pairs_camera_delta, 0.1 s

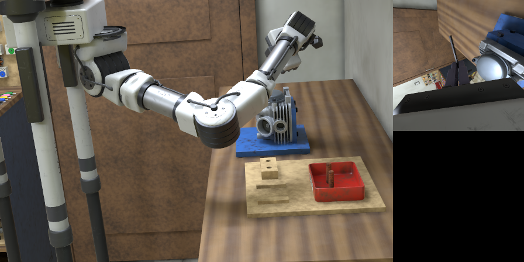R 212 -183 1829, -19 33 93, 38 90 -24, 5. Base. Camera 657, -8 -94 -32

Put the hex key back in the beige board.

position x=-10 y=+14 z=-51 rotation rx=-6.2 ry=+1.1 rz=-12.4 grip=+1 | base forward=+0 left=+0 turn_left=+0.0
